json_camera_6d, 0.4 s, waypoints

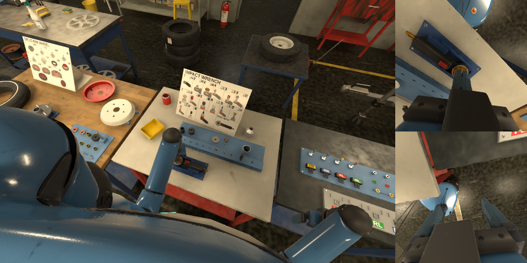R 440 372 655, -1 55 83, 94 29 -18, 94. L -104 144 853, -1 55 83, -99 13 -10, 2. Base. Camera 1733, 1 -55 -83
{"right": {"position": [0.440, 0.372, 0.655], "rotation": [0.341, -0.782, 0.521, 0.940, 0.288, -0.184], "gripper": 0.094}, "left": {"position": [-0.104, 0.144, 0.853], "rotation": [0.169, 0.822, -0.543, -0.986, 0.135, -0.102], "gripper": 0.002}, "base": [0.000, 0.000, 0.000]}

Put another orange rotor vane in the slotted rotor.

{"right": {"position": [0.440, 0.372, 0.655], "rotation": [0.341, -0.782, 0.522, 0.940, 0.288, -0.183], "gripper": 0.094}, "left": {"position": [-0.104, 0.148, 0.859], "rotation": [0.169, 0.823, -0.542, -0.986, 0.135, -0.101], "gripper": 0.017}, "base": [0.000, 0.000, 0.000]}
